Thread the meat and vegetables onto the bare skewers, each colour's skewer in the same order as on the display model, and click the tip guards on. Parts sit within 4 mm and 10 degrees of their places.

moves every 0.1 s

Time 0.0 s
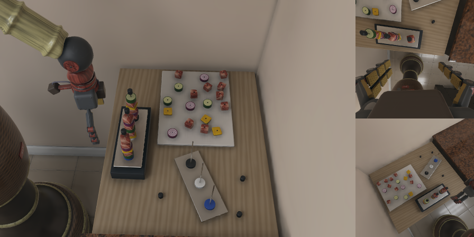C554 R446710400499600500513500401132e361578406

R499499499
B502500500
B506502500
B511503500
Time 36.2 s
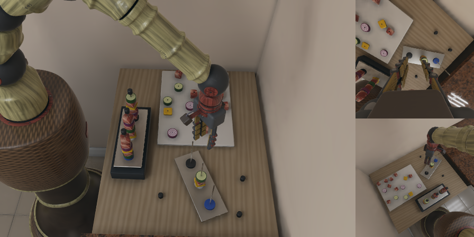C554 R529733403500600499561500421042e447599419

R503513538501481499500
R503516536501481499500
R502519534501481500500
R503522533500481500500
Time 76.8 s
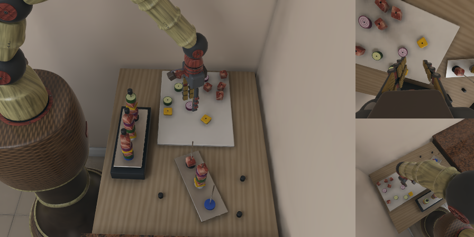C554 R521757461500600499535499406051e452607446

R499527537
R500521527
R499515517502500500500
R500507507
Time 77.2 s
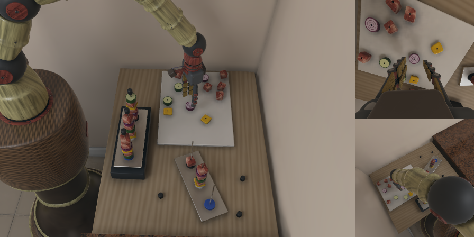C554 R521766472500600499535500406051e456614453

R499501501
hold
hold
hold
hold
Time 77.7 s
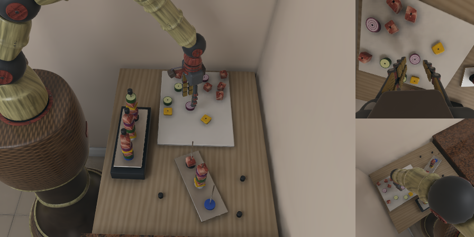C554 R521766472500600500535500406051e457614454

R500499498
hold
hold
hold
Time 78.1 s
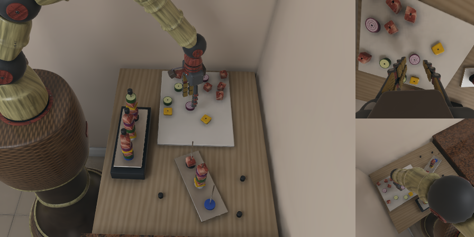C554 R521766472500600500535500406051e457615453

R499509499
R499519499
R498524499
R500518499500500499483
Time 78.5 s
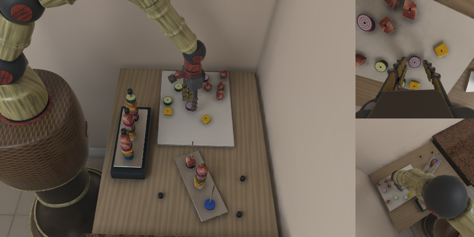C554 R521773472500600500535500406051e460619454

R499510499
R498503499
R499499499
hold
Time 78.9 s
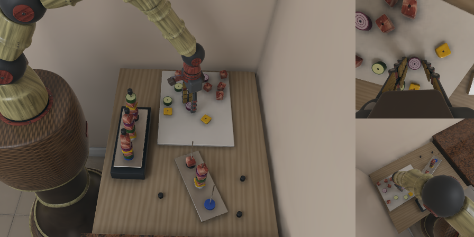C554 R521776472500600500535500406044e461621455

hold
hold
hold
hold
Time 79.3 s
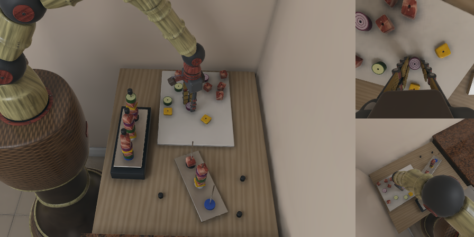C554 R521776472500600500535500406035e461621455

R499488493
R499477487
R499466477
R497462468
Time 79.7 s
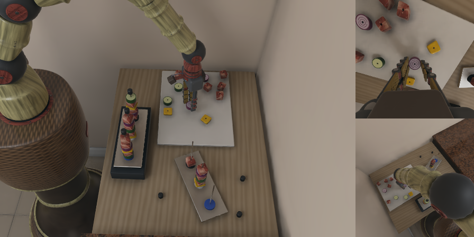C554 R521767465501600500535500406035e457615451

R498460463
R499461461
R499462461
R499463460
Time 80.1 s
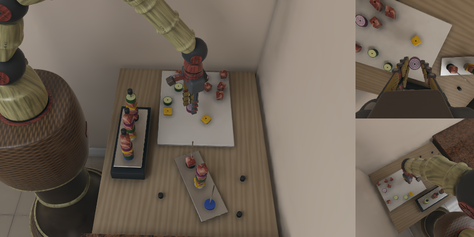C554 R520751449501600501535500406035e450604441

R499463459
R498464458
R498467456
R498471454
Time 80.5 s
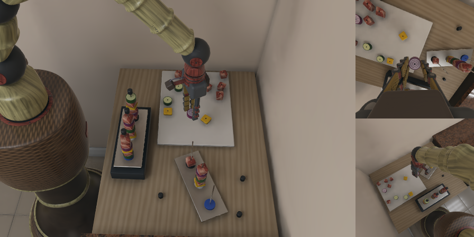C554 R520737432501600501535500406035e443596432

R498478451
R499484450
R498493452
R498499457
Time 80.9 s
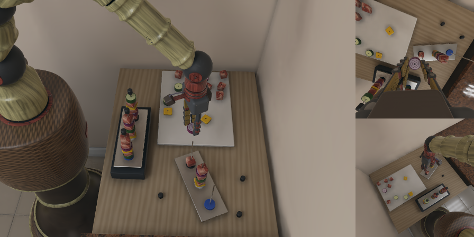C554 R520732412500600501535501406035e440594424

R498503469
R499503480
R499502491
hold
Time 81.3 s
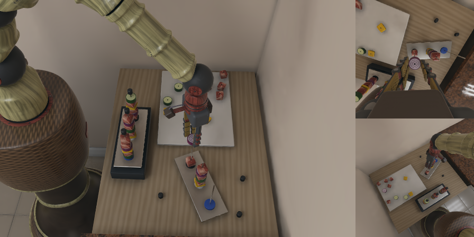C554 R520734404500600501535501406035e441595419

Re509500501
hold
hold
R499499501
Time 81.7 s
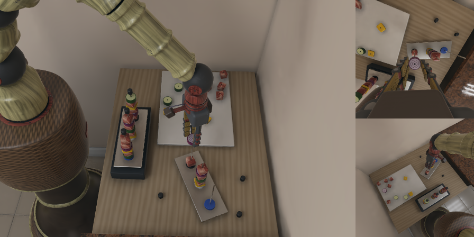C554 R520734404500600500535500406035e441595419

R499500501
R499504501
R499507501
R499510500
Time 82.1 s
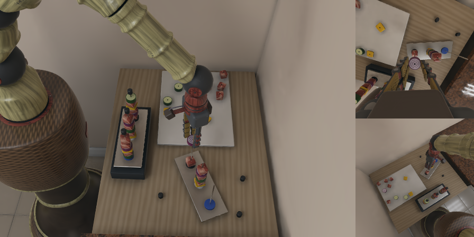C554 R520736405500600500535500406035e442596419

R499513500
R498523500
R499533500
R499537500
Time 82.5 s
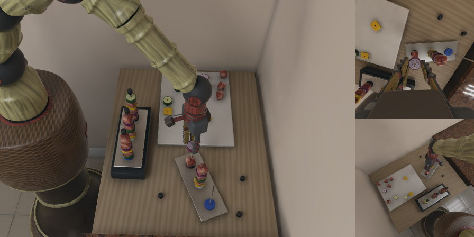C554 R520748405500600501535501406035e447601418

R499538500
R498537499
R498534499
R499526500
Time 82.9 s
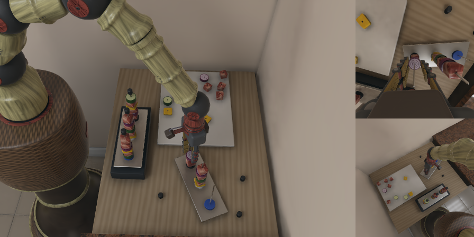C554 R519763405500600500535500406035e455610417

R499518500499500500514
R499507500
hold
R499498500
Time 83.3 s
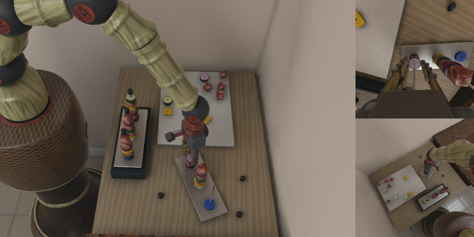C554 R520767405500600500535500406038e457613416

hold
hold
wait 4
R498498501
hold
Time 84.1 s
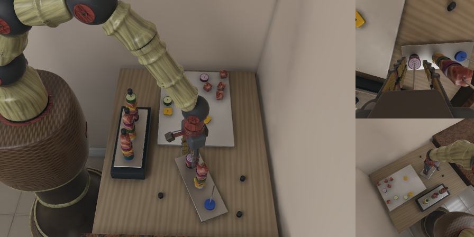C554 R519767405500600500535500406049e457613417

hold
R499498501
hold
R499496501
R499485501
R499471500
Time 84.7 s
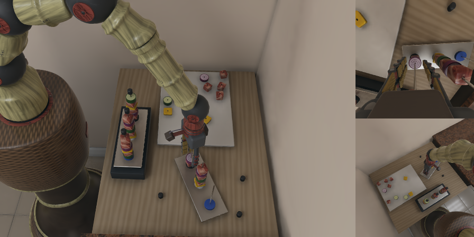C554 R519765405499600500535500406049e456612417

R499455500
R498445501
R500441503
R501443507501499500493
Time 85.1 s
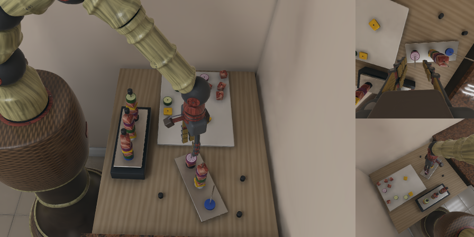C554 R519744405500600499535499406049e446600419

R505450514501494500500
R508461521500489501500
R512479530500484501500
R515496538500482500500
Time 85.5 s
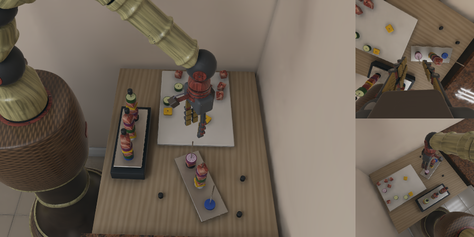C554 R523728413500600500548500412045e441593424

R515508540500481500500
R514513539500480500500
R514516538500480500500
R513517537501481499500
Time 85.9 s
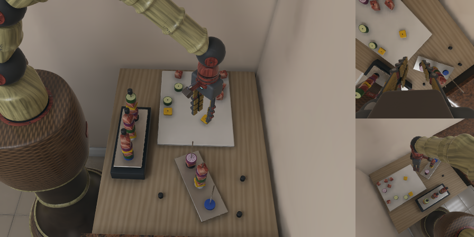C554 R530734430499600499571500429042e447598431

R514518536501481499500
R513518536501480499500
R514518536501480499500
R514519536501481499500
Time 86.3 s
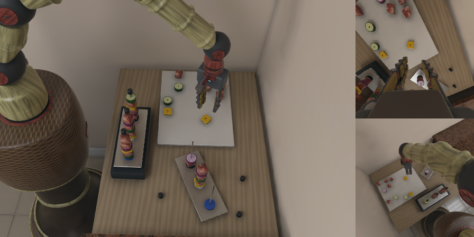C554 R536742445500600500588500452042e455605438

R514519536500481500500
R513519536500481500500
R514518535501481499500
R514518535501481499500
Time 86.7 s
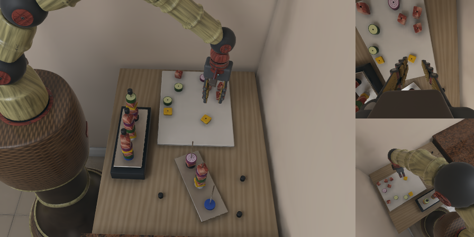C554 R542751461499600499598501478042e462614447

R514518535501482499500
R513520536501485499500
R514521536501491499500
R514521535
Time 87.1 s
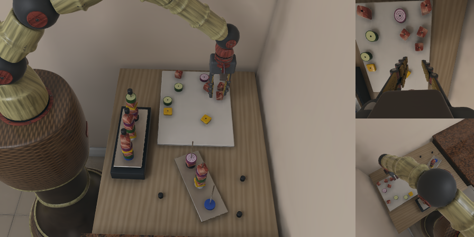C554 R548760476499600500600501500042e468625455

R511517527
R506512517
R503504507
hold
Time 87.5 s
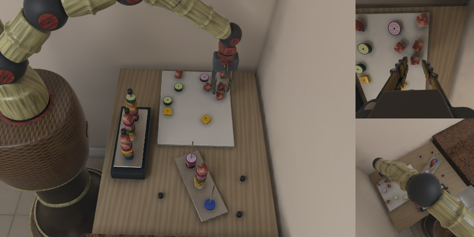C554 R552766485500600500600500500042e471632460

R499498498
hold
hold
hold
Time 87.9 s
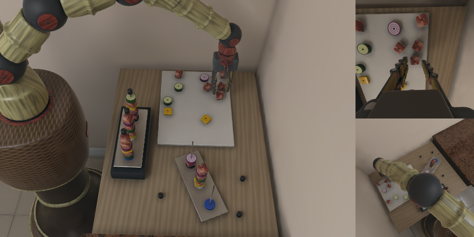C554 R552766485500600500600500500042e471632460

R499498498
R499498497
hold
hold
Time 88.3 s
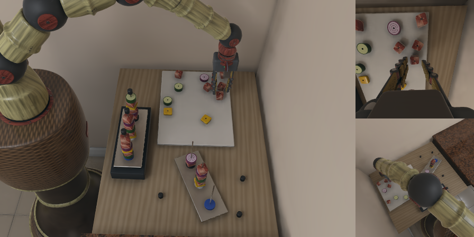C554 R552766485500600500600500500042e471632460

hold
R499508499500502500500
R499518498500503500500
R499522498
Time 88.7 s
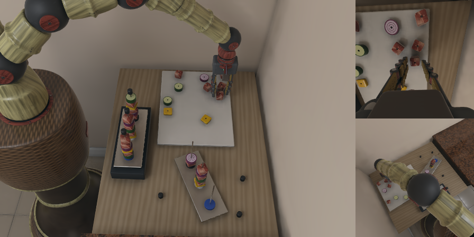C554 R552772484500600500600500497042e472635460

R500517499500501500485
R499509499
R498503499
hold
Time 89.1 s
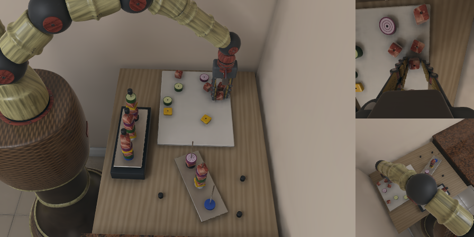C554 R552776485500600500600500497042e474639461

hold
hold
hold
hold
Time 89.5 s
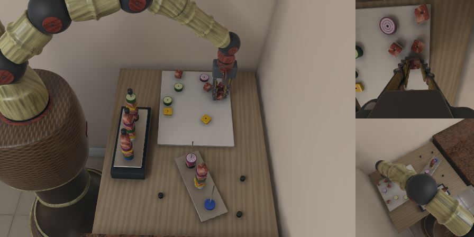C554 R552776485500600500600500497030e474639461

hold
R497487493
R493475485
R490466474500502499500
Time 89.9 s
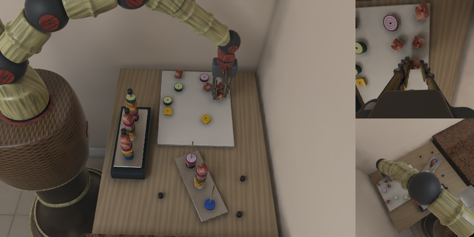C554 R551770481500600500600500496029e472634459

R484467465500506500500
R484469461500512500500
R484471461500517500500
R484473462500519501500
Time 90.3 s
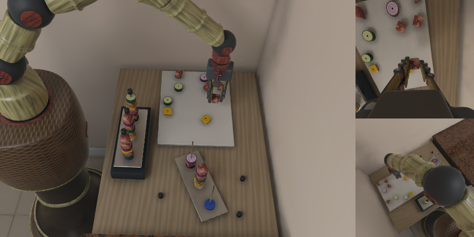C554 R544758465501600500598499478029e465621450

R484473462500519501500
R484473461500520501500
R484473461499520501500
R484473461499520501500
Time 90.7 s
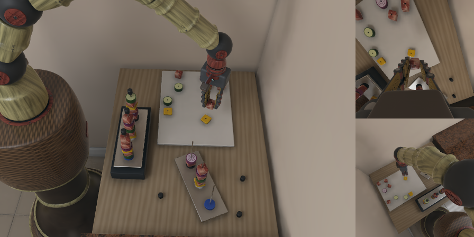C554 R538747450500600500587500451029e458610441

R484473462500519501500
R484473461500520500500
R484473461500520500500
R483475460500519501500
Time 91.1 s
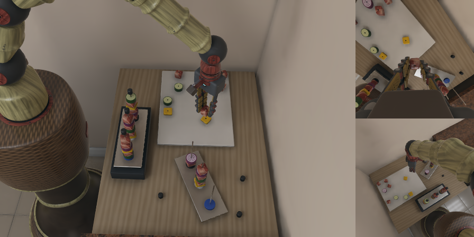C554 R531736434501600501570500429029e450601433

R483477460500519501500
R483481459499520501500
R482486458499520501500
R482494458499519500500
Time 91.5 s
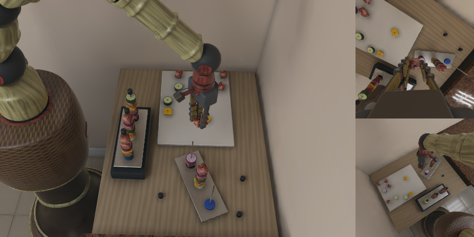C554 R524730416500600500547500412029e443595426

R483501460500517500500
R487506469500510501500
R491508480
R496506491499500500500
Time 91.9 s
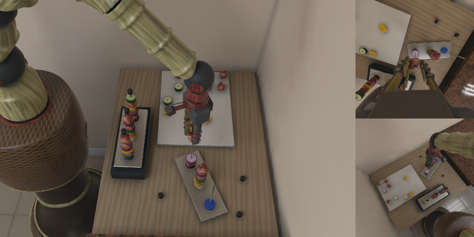C554 R520733405500600501535501406029e441595420

hold
hold
hold
hold
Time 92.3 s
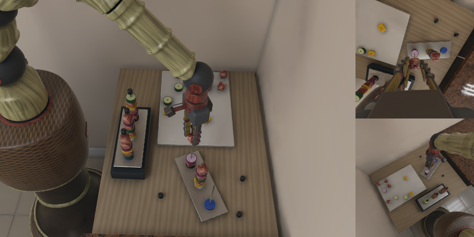C554 R520733405500600500536500407029e441595419

hold
R499498501
hold
hold
R498498501
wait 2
R499500501
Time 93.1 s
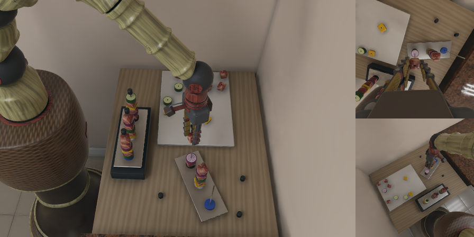C554 R520733405500600500536500407029e441595420

R499501501
R499505500
R499508500
R498513500
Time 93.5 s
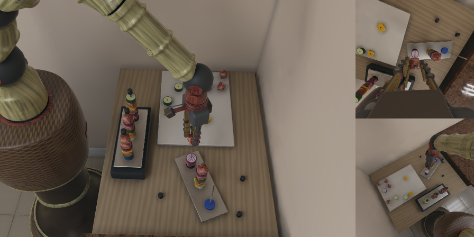C554 R520736405500600500536500407029e442596419

R499518500
R499529500
R499539500
R498544500
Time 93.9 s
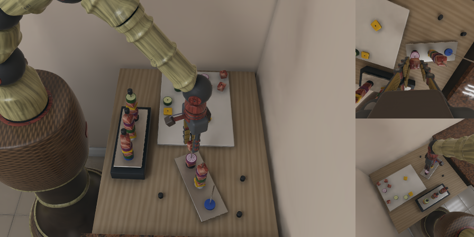C554 R520748405500600500536500407029e448602418

R498541500
R498532500
R498521501500500499510
R498509501
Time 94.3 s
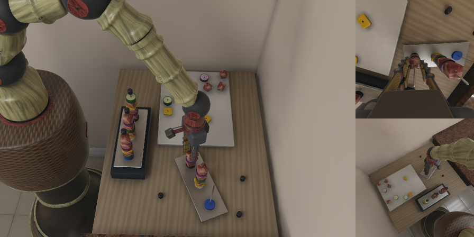C554 R520762405500600500536500407029e455610417

R498502501
hold
hold
hold
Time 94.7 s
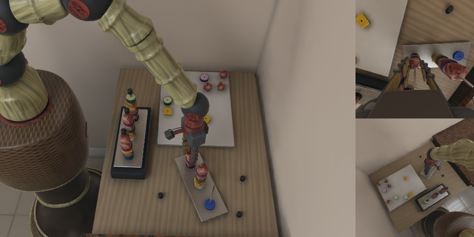C554 R519763405500600500536500407033e455611417

hold
hold
hold
hold
R499486500
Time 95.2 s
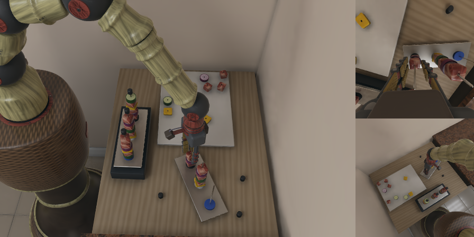C554 R519763405500600500536500407040e455611417

R499472500
R499457500
R498449501
R500444503
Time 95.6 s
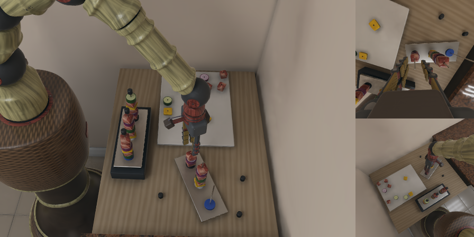C554 R519745405501600500536500407040e447602418

R501447507500499501507
R505456517500495501500
R509470528500491501500
R512494537500488500500
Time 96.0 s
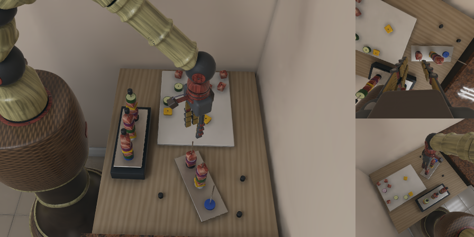C554 R522730413500600500544500410045e441594423

R513517542500486500500
R512531543500486500500
R513533541500486500500
R511533540500486500500
